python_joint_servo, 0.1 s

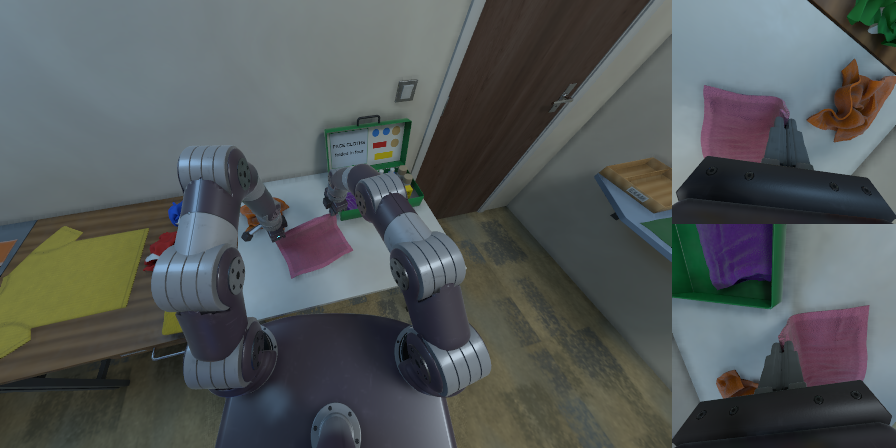R joints -20 50 29 51 3 38 -101, 585 12 126, 18 10 -98, -86 -47 -21, 4. L joints 2 30 29 101 -32 11 -31, 467 223 127, 19 11 -98, 85 47 22, 4. Torso joints 732. Base. Head 0 54. Camera 17 2 838, 58 0 -81, 0 -100 0
right.servo_j([-0.352, 0.873, 0.509, 0.886, 0.056, 0.665, -1.760])
right.gripper.move(0.004)
left.servo_j([0.027, 0.520, 0.502, 1.756, -0.567, 0.191, -0.544])
left.gripper.move(0.004)
torso.move(0.732)
base.move(0.000, 0.000, 0.000)
head.move(0.001, 0.950)

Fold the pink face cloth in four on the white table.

right.servo_j([-0.350, 0.873, 0.528, 0.903, 0.049, 0.651, -1.753])
right.gripper.move(0.005)
left.servo_j([0.022, 0.534, 0.523, 1.757, -0.571, 0.172, -0.531])
left.gripper.move(0.006)
head.move(-0.001, 0.949)
